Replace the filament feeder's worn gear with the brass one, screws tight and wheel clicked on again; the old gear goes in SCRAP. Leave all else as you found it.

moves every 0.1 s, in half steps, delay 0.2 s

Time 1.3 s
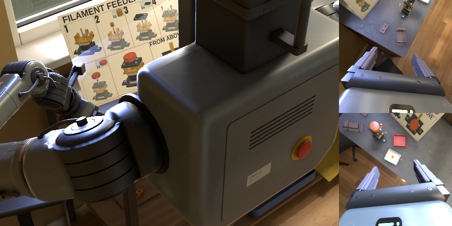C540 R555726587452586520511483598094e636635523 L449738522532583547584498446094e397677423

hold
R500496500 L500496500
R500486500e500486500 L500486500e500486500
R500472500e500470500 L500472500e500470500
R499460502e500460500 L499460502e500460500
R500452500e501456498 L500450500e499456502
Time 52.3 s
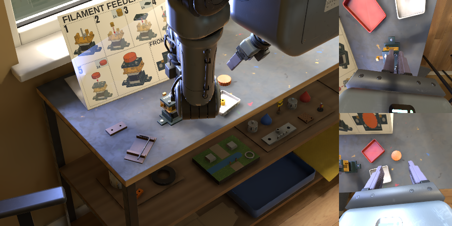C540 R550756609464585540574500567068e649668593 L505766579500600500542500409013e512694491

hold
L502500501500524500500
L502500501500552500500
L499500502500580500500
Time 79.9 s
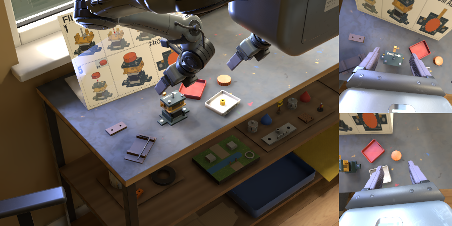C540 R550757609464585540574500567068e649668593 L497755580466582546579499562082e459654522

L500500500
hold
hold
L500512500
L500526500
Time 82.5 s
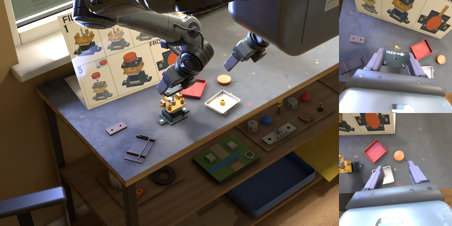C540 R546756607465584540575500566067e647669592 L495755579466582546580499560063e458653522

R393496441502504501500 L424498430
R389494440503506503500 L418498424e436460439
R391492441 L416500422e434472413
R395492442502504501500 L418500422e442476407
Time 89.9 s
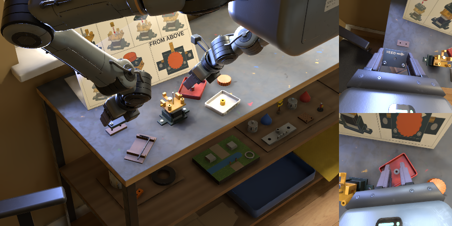C540 R512778611455582535562500578026e613685585 L458754544466582546580500560063e431639484

R529470476
R549486460
R569498445
R580504438
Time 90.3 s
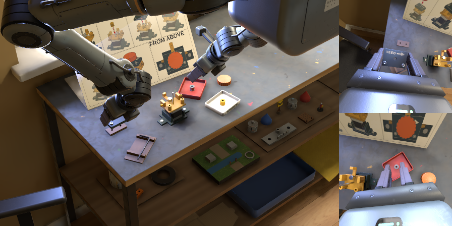C540 R516769608455582535562500578026e620683588 L458754545466582546580500560063e431639484

R580506436e566490484
R571504444
R555504455
R535502472
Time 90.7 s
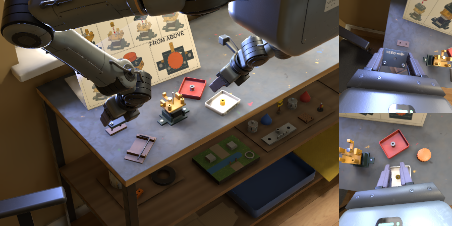C540 R534770594455582535562500578026e634681586 L458754544466582546580500560063e431639484

R520502484
R511502491
R505500497
R501500498
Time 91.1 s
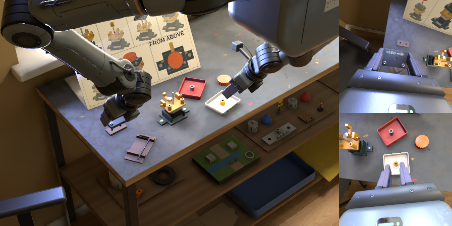C540 R541770588455582535562500578026e641679584 L458754544466582546580500560063e431639484

hold
R500500500
hold
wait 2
R494506504
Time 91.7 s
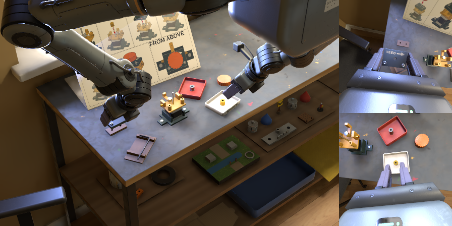C540 R541770588455582535562500578026e641679584 L458754545466582546580500560063e431639484

R486512510
R475520519
R471530524
R478534516
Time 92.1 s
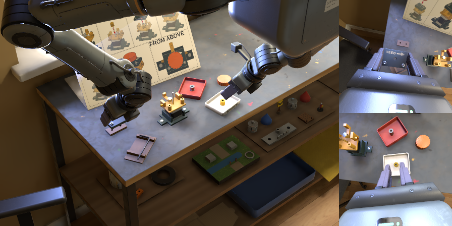C540 R539772590455582535562500578026e640680584 L458754544466582546580500560063e431639484

R489532507
R497524503
R497514501499500502474
R500508500
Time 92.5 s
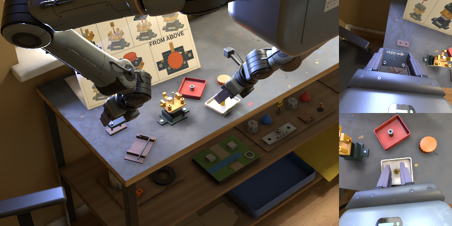C540 R535779593455582535562500578026e634683583 L458754544466582546580500560063e431639484

hold
hold
hold
hold
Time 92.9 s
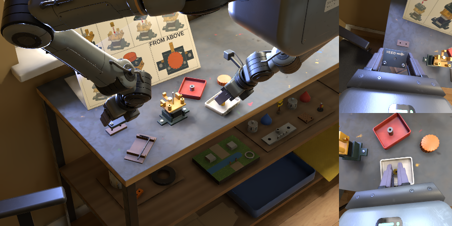C540 R535781593455582535562501578015e633683582 L458754544466582546580500560063e431639484

R498488499
R496470499
R492442499
R486418497
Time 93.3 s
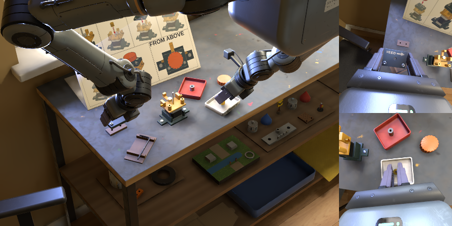C540 R535779593455582535562501578015e633683582 L458754544466582546580500560063e431639484

R477410492501502498500
R464416488501506498500
R437442479500512500500
R412470473500520500500
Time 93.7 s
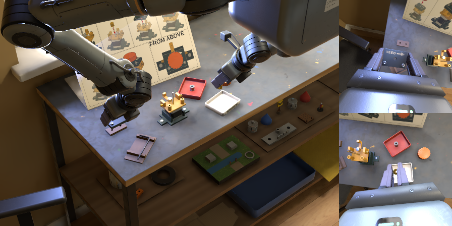C540 R531761591456582536563500578015e637680586 L458754545466582546580499560063e431639484

R394488465500524500500
R391494466500524500500
R408498472502520501500e388520469
R432502477502514501500
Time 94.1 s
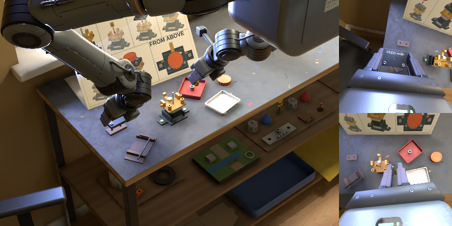C540 R511755585461582542574500567015e620686583 L458754544466582546580500561063e431639484

R459506484500508500500
R477508492
R491506497
R494504498
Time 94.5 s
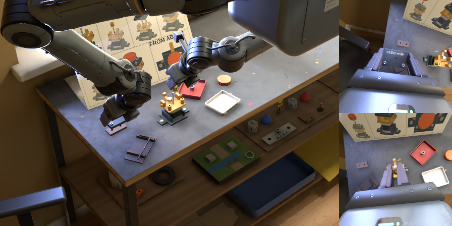C540 R498756581466582546580500560015e600689577 L458754544466582546580500560063e431639484

hold
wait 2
R502502501
R502506501
R502508501
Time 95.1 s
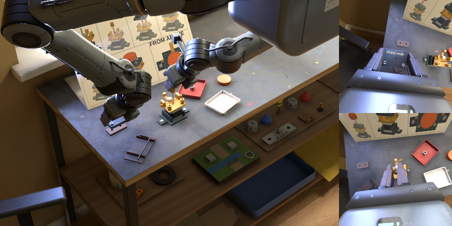C540 R497756580465582546580500560015e599689576 L458754544466582546580500560063e431639484

hold
R499502497
R499504497
R500504500
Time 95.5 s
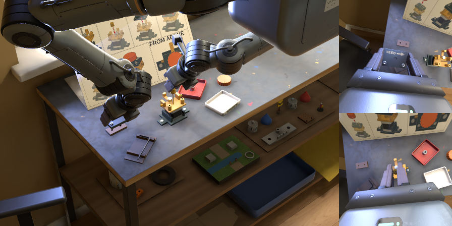C540 R497758581465582546580500560015e599689576 L458754544466582546580500560063e431639484

R500504500
R500502500
hold
hold
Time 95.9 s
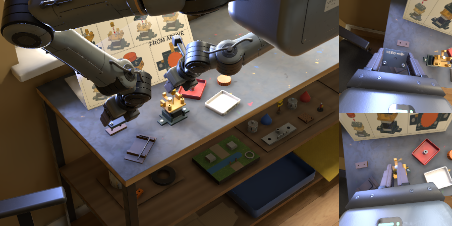C540 R497758581465582546580500560015e599689575 L458754544466582546580500560063e431639484

R500508500
R500518500
R500524500
R500528500
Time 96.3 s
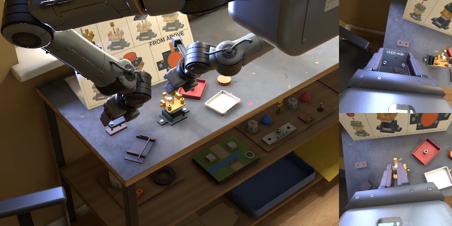C540 R497760580465582546580500560015e599690575 L458754545466582546580500560063e431639484

R500530500
R500528500
R500520500
R500512500
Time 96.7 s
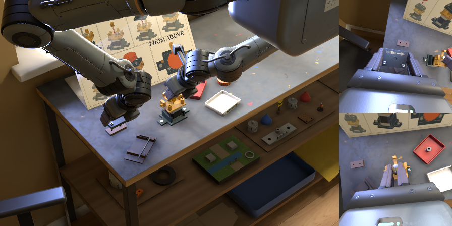C540 R497766580465582546580500560015e598690573 L458754544466582546580500560063e431639484

R500508500
R500504500
hold
hold
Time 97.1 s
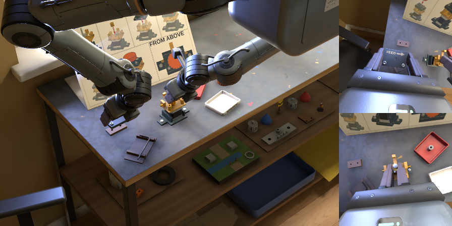C540 R497769580465582546580500560015e597691572 L458754544466582546580500560063e431639484

R500502500500500500510
R500502500500500500507
hold
hold
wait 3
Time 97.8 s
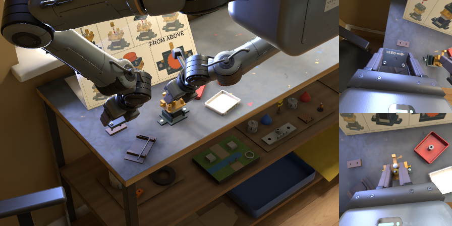C540 R497769580465582546580500560022e597691572 L458754544466582546580500560063e431639484

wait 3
R502492501
R502482501
R500466500
R498446499
R503444503 L505500504e501506496
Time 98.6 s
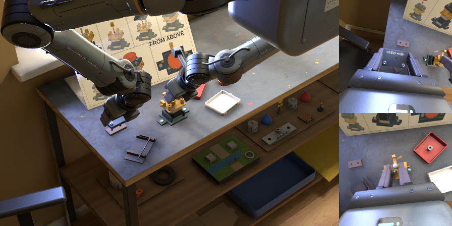C540 R497767580465582546580500560022e597690572 L458754544466582546580500560063e431639484

R512456508 L515500513e505518491
R528476516500498500500e534498513 L533500528e512536489
R550492527 L552502547e522550505
R573502539499496497500 L569502565e532554532
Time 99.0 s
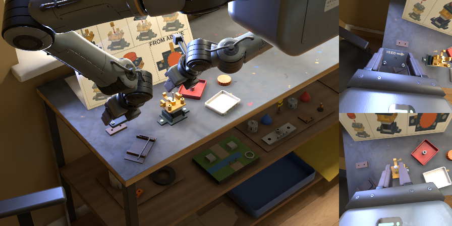C540 R498756581465582546580500560022e600689577 L459754546466582546580500560063e432641484

R589502551499496497500 L584502578
R597504556498496499500 L590502585
R600504554498496499500 L590502583
R600504554499496497500 L584504576
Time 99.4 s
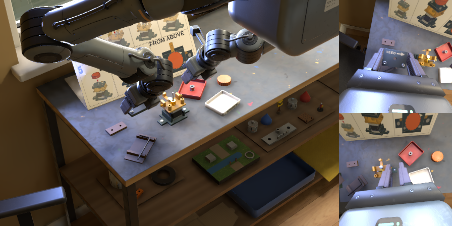C540 R513755589465583544578500562022e617687581 L474754559466582546580500560063e439652489

R600504554497496497500e598462503 L572508568
R593502550496496499500e588460502 L554512552
R579502541498496499500 L534516530
R557502532 L515520513
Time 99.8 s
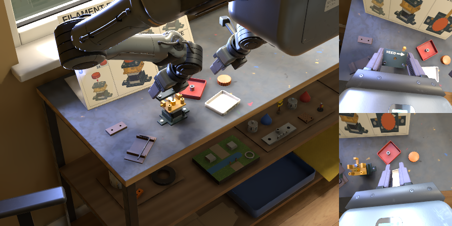C540 R535756601465584542576500565022e639680583 L492756576466582546580500561063e453665501

R537502521500498500500 L501520503
R520502511 L498512499
R507500504 L498506499
hold
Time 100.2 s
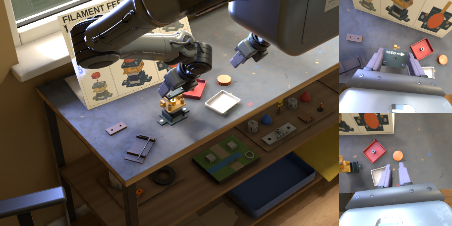C540 R549756609464584540575500567022e651672585 L497760581466582546580500561063e458668505

hold
hold
L500506500
L500514500
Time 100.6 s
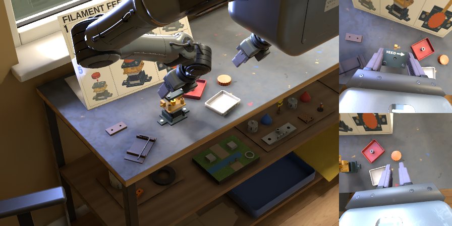C540 R550756609464584540575500567022e652672585 L497761581466582546580500560063e458668506

L502520501
L500520500
L501518498
L500514500
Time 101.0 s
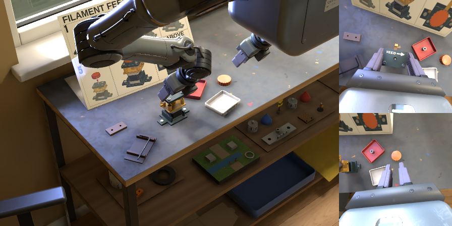C540 R550756609464584540575500567022e652672585 L497764581466582546580500560063e459668507

L500508500
L500504500
hold
hold
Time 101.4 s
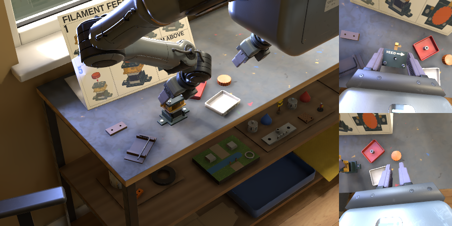C540 R550756609464584540575500567022e652672585 L497766581466582546580500560063e460669508

L500500500500500500512
hold
hold
hold
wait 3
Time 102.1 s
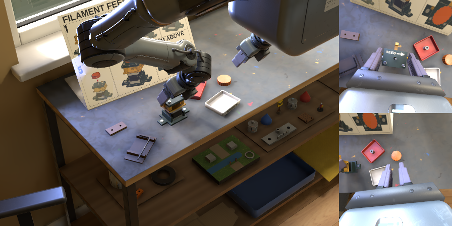C540 R550756609464584540575500567022e652672585 L497766581466582546580500560075e461669507

hold
L500494500
L500482500
L500466500501498498500
L500452500501492496500
L503458499507474485500
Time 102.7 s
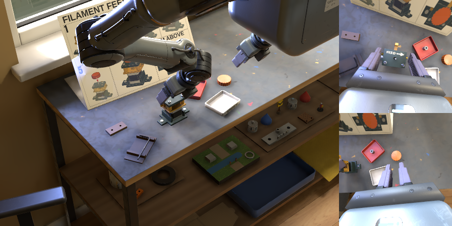C540 R550756609464584540575500567022e652672585 L497765581466582546580500560075e460668507

L504478499515448467500
L506496500519428456500
L504500499520418454500
L506500500520414454500
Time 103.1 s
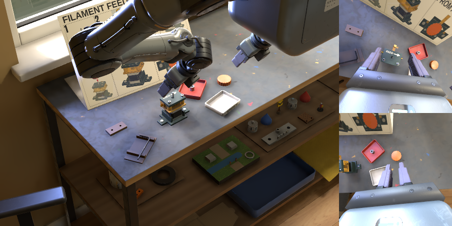C540 R550756609464584540575500567022e652672585 L497756581467584543564486576075e458672499

L507500498519412456500
L504500499513434466500
L502500501507470485500e508506494
L499500502503492497500e483486520
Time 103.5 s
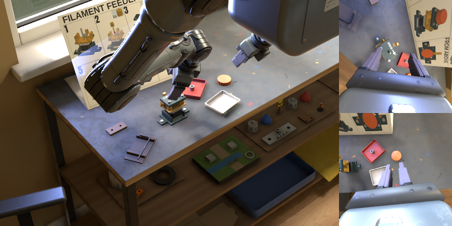C540 R550756609464584540575500567022e652672585 L499757580472589536496462592075e469684487

L497498501500500500500e477482524
L501500498503484492460e497496509
L504502499508448475460
L509502499512420464460
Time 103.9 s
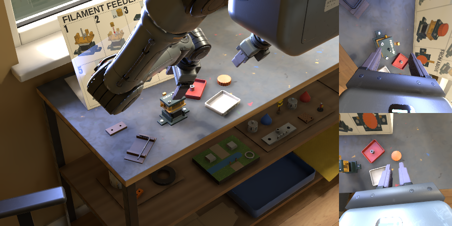C540 R550756609464584540575500567022e652672585 L499756580474590535481459589075e468683488

L509500497511408461500
L506498500510406463500
L504500499511406468500
L504500499510406470500
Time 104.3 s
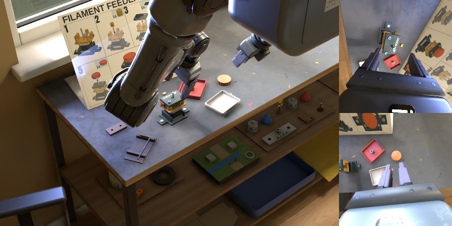C540 R550757609464584540575500567022e652672585 L500757580478593529429465561075e479690482

L506500500508406471460
L506500500505406472460
L507498498503404473473
L507498498501404477500
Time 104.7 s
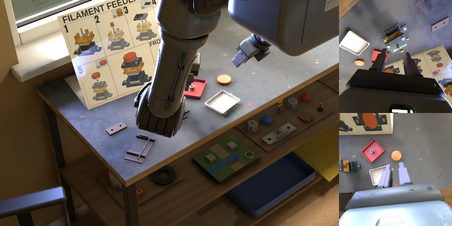C540 R550757609464584540575500567022e652672585 L501757580484596521401485494040e494694480

L506498500501404479500
L506498500500402481500
L507498498497402482500
L506500500497402484500
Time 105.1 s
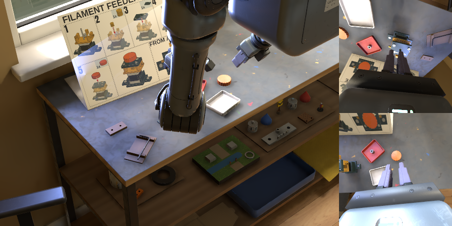C540 R550756609464584540575500567022e652672585 L503756580490599513431503428013e505695483

L506500500494402487500
L506500500493408489500
L506502500494422492500e509494524
L504506499495446496500
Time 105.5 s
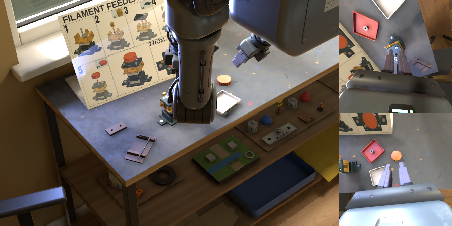C540 R550756609464584540575500567022e652672585 L504756579497600505501505400013e511694489

L501512498496476499500
L500512500498494499500
L500508500
L500504500
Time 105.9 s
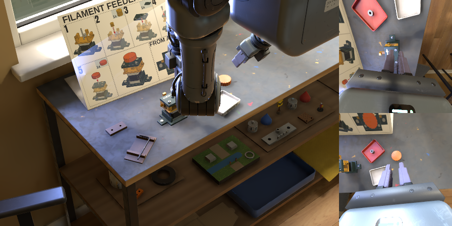C540 R550756609464584540575500567022e652672585 L505758579500600500542500409013e513693493

hold
hold
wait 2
Le493502489
hold
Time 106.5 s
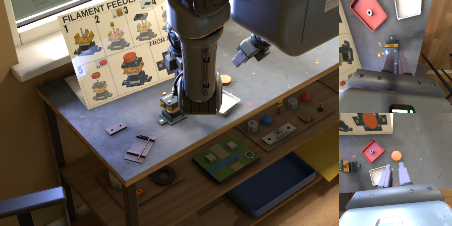C540 R550756609464584540575500567022e652672585 L505759579500600500542500409013e513693494

Le494504487
L501504503
L500512500
L500518500
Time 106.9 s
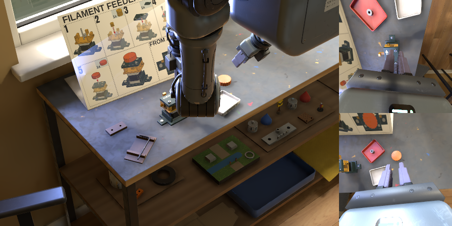C540 R550757609464584540575500567022e652672585 L505759579500600500542500409013e512694492

L501524498e504500495
L500522500
L498514499
L501508503501500498487
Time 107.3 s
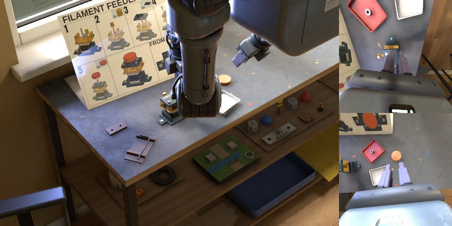C540 R550756609464584540575500567022e652672585 L505763579500600500542500409013e513694492

hold
L500502500
hold
L498500499
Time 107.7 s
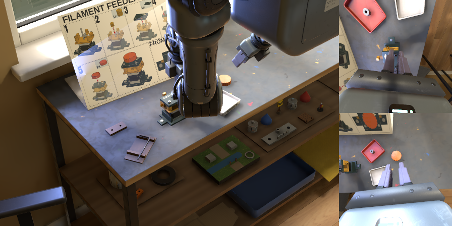C540 R550756609464584540575500567022e652672585 L505765579500600500542499409013e513693492

hold
hold
hold
hold
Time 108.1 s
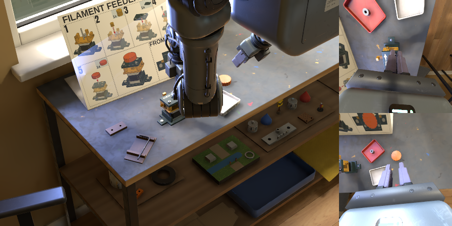C540 R550756609464584540575500567022e652672585 L505765579501600500542499409006e513693492

L497500501501524503500
L497500501502552501500
L497500501500580500500
L497500501499602502500
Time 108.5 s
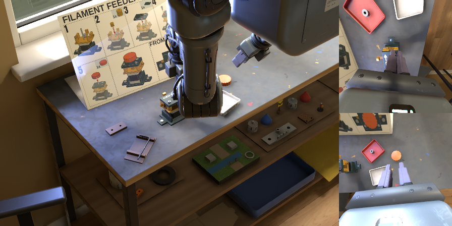C540 R550756609464584540575500567022e652672585 L505765579500600500535500406006e513694491

L497500501499612502500
L497500501500612500500
L497500501500614500500
L497500501502614501500
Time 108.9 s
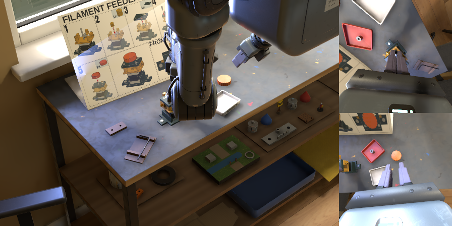C540 R550757609464584540575500567022e652672585 L505765579500600500465500406006e510694490

L497500501502614501500
L497500501499614502500
L497500501499614502500
L497500501502614501500e463490523
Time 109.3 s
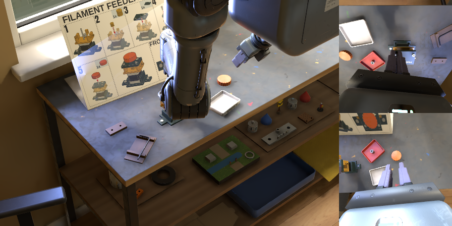C540 R550756609464584540575500567022e652672585 L505765579501600500406501466006e506693491

L497500501502614501500
L497500501501614503500
L499500502501614503500
L499500502499614502500
